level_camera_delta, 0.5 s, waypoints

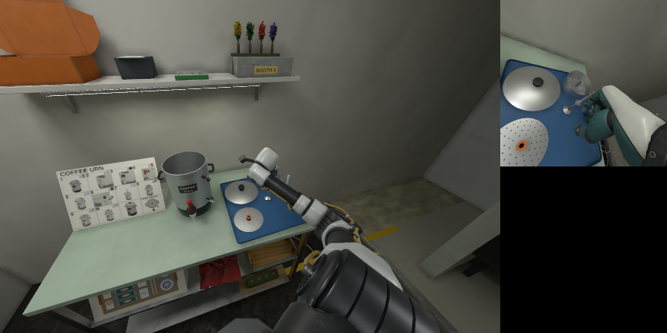R 76 531 623, 0 100 -1, 23 1 97, 14, tips 15 27 125, 15 67 125, 7 44 74, -10 40 66, -21 39 59. Base. Head -46 35. Camera 747, 1 58 82, 100 -1 0

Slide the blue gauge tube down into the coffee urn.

R643517599500509500501t500500500i500501500m500500500r500500499l500501500 B500500500 E501500
